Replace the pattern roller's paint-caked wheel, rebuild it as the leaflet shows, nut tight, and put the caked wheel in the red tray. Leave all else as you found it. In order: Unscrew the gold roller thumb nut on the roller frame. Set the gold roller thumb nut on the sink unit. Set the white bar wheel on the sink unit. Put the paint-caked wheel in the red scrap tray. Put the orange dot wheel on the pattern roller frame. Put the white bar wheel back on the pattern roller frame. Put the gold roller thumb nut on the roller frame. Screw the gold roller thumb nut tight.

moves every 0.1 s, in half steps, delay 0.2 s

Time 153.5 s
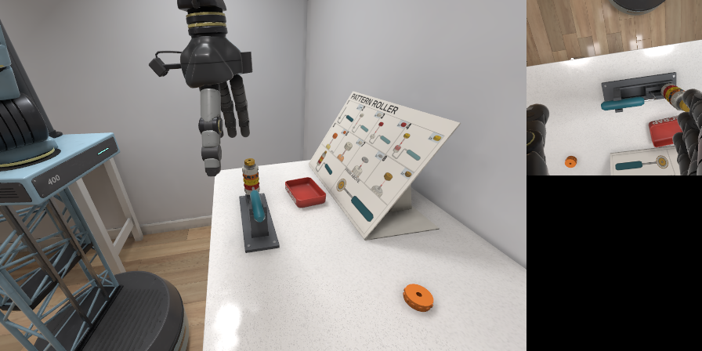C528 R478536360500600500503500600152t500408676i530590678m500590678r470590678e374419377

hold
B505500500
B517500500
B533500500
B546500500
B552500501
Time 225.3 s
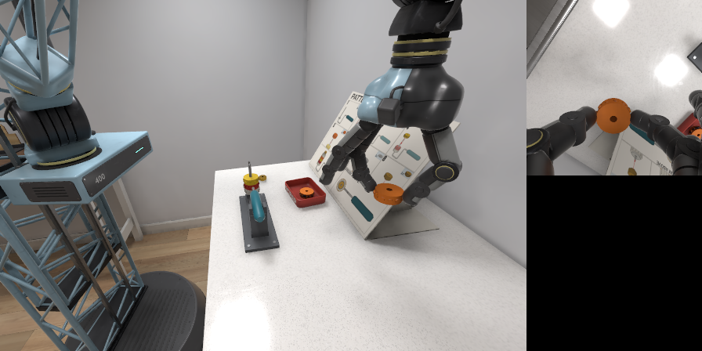C528 R545548337501600500426501568039t500467676i530596676m500529678r470600674e434448348

R426500579
R428500578502498501500e450454526
R428500578502498501500
R428498578502496501500
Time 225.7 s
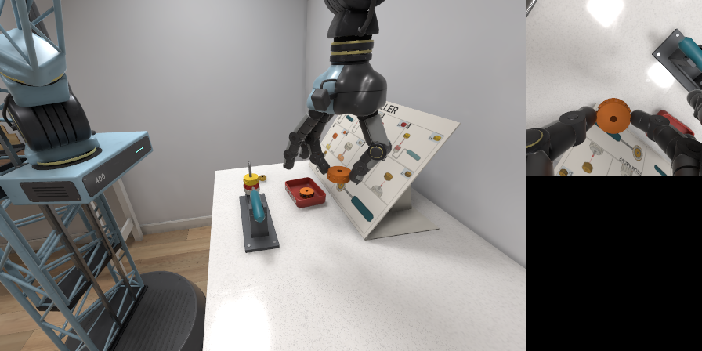C528 R530548354501600499425501566039t500467676i530594676m500529678r470596676e422434355

R429498579502496501500
R429498579502496501500
R428500578
R428500578502496501500
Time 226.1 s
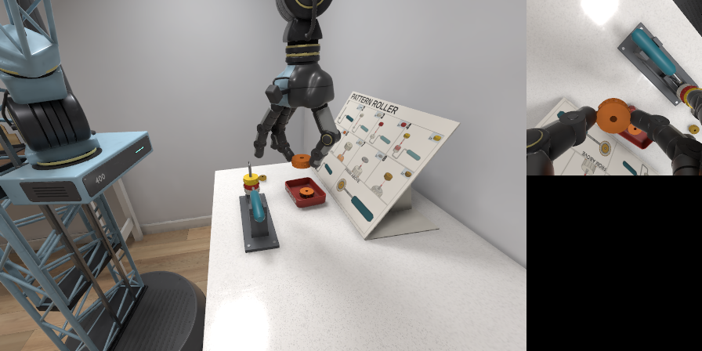C528 R514548371501600499423501564039t500467676i530594676m500529678r470596676e412425363

R430498577
R430498575500498503500
R434498570500498503500
R447500557502498501500
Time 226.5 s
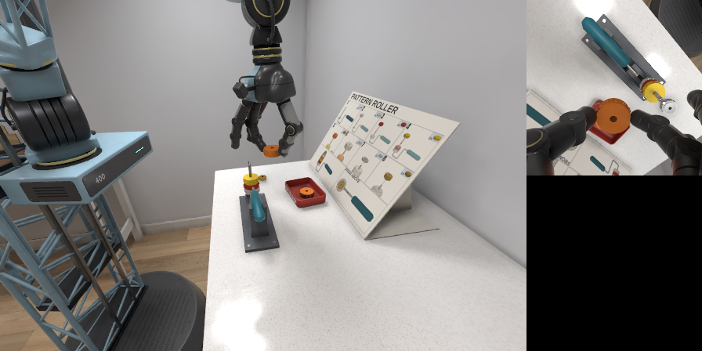C528 R499548387501600500422501562039t500467676i530594676m500529678r470596676e401417373

R464500540
R481500520
hold
hold
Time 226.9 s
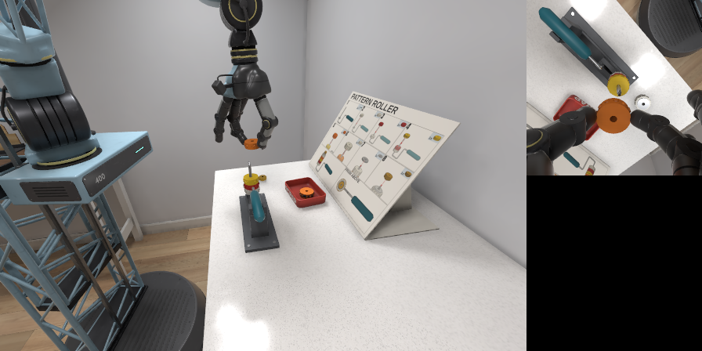C528 R487548400501600499421501561039t500467676i530594676m500529678r470596676e394413381

R501500498502500501500
hold
hold
R498510496
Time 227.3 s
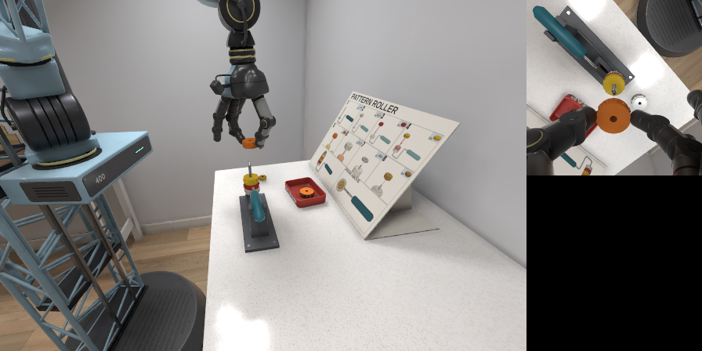C528 R486548400500600500421500561039t500467676i530594676m500529678r470596676e393413381

R494520492
R493532489
R493538489
R495534493
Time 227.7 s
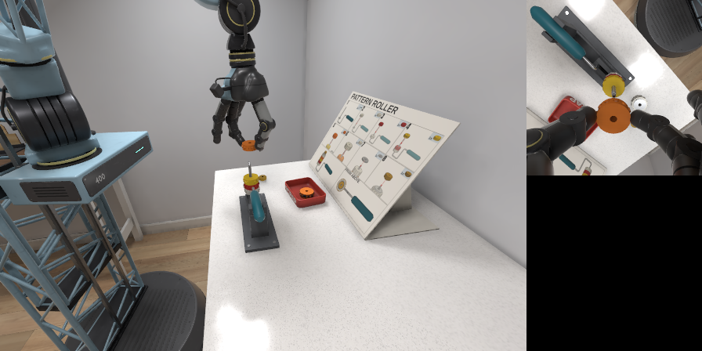C528 R486550400500600500421500561039t500467676i530594676m500529678r470596676e394413380

R497524497
R497512500
hold
hold
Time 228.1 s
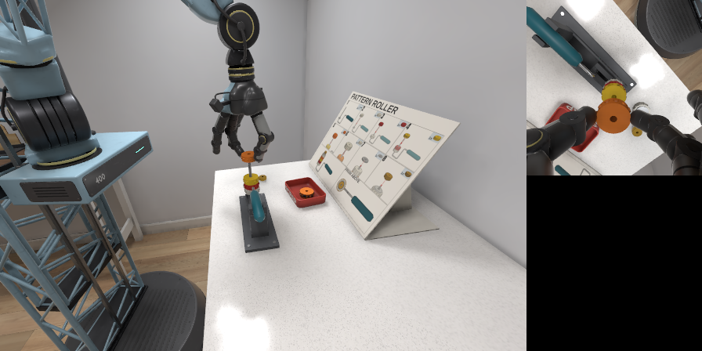C528 R485557398500600500421500561039t500467676i530594676m500529678r470596676e398415378

hold
R500502500
R500508500
R498510499
R498510499
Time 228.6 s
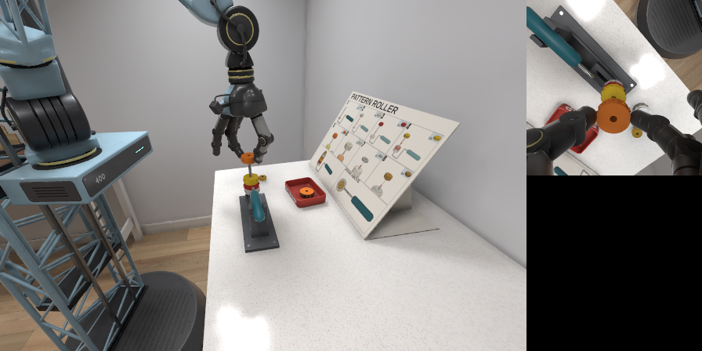C528 R485558398500600500421500561039t500467676i530594676m500529678r470596676e398415378

R500510500
R500512500
R500512500
R500512500
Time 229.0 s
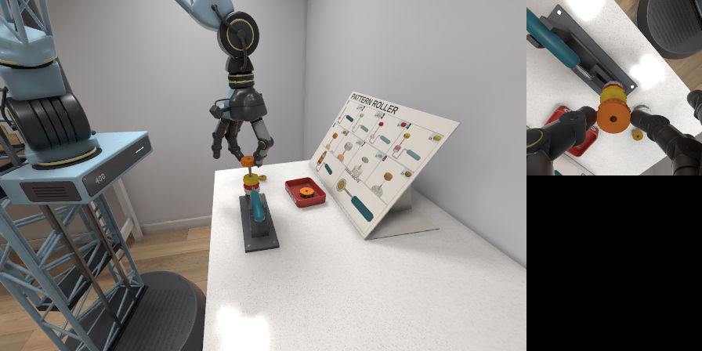C528 R485561398500600500421500561039t500467676i530594676m500529678r470596676e400416377

R500510500
R500510500
R500510500
R500512500
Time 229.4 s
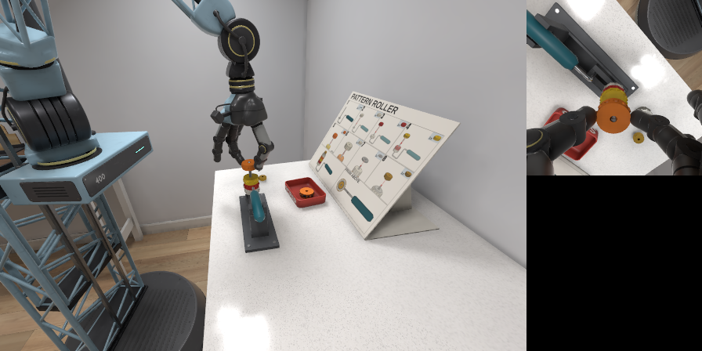C528 R485563398500600500421500561039t500467676i530594676m500529678r470596676e401416376

R500512500
R500512500
R500512500
R500512500
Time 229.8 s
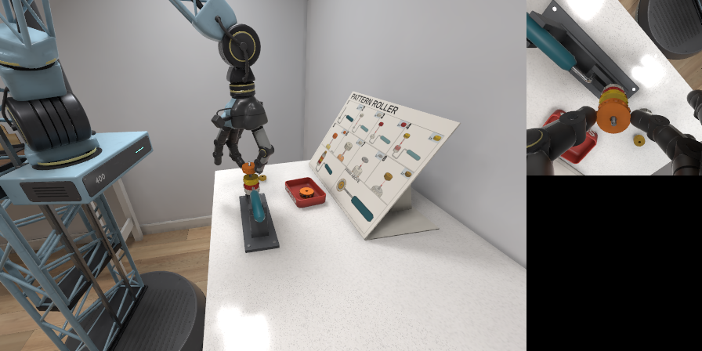C528 R485566398500600500421500561039t500467676i530594676m500529678r470596676e403417375

R500510500
R498510499
R500512500
R500512500
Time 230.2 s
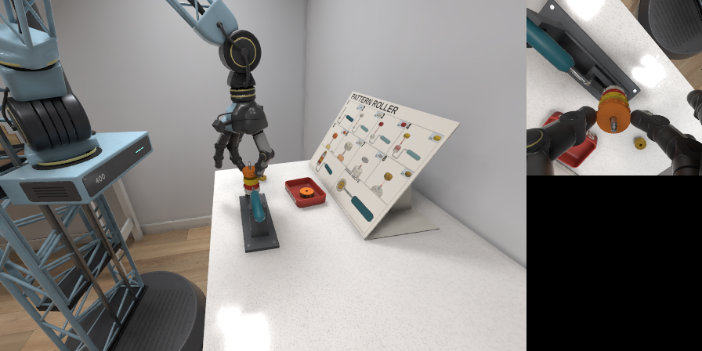C528 R485568398500600500421500561039t500467676i530594676m500529678r470596676e405418375

R500510500
R500506500
R498504499
hold
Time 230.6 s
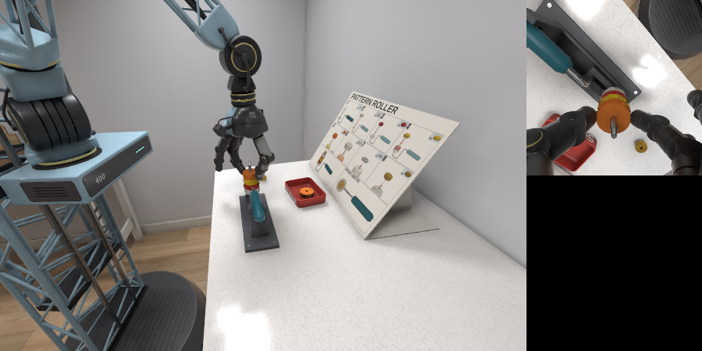C528 R485570398500600500421500561039t500467676i530594676m500529678r470596676e407419374

hold
R500500500
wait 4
R500500500
hold
hold
hold
R500502500500498500500t500507498m500490497
R500504500t500501500m500498500
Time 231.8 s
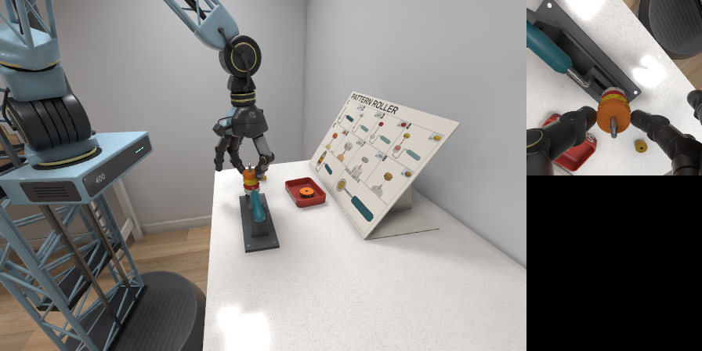C528 R485570398500600500421500561039t500467675i530594676m500529678r470596676e407419374

Rt500499500m500501500
hold
Rt500499500
R500500500t500499500m500501500
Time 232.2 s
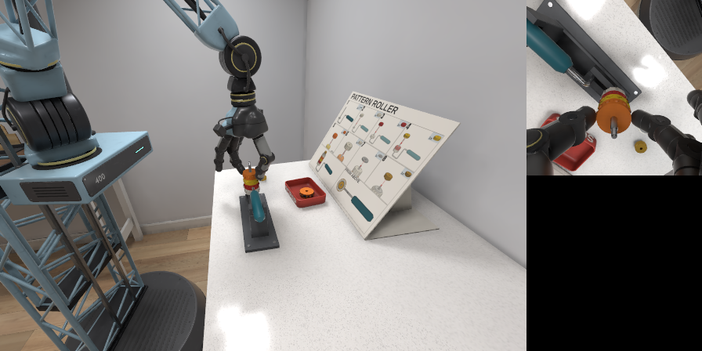C528 R485570398500600500420500560042t500466676i530594676m500531678r470596676e407419374

R500484500t500495500i500502499m500504500r500502499
R500464500t500492500i500514493m500508500r500514493
R499438502t500494500i500520489r500520489
R497426510t500498500i500517490m500504500r500519488
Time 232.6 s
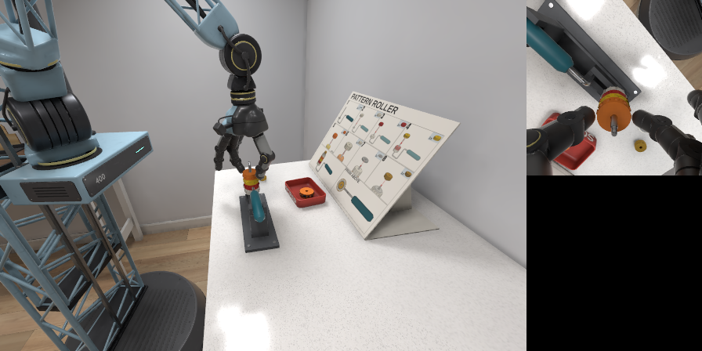C528 R485568398500600500420500561047t500463676i530595675m500533678r470596675e406419374

R494440542i500517488m500501500r500514490
R491466576i500511492r500510492
R488498592i500508494r500507494
R485524589i500504496
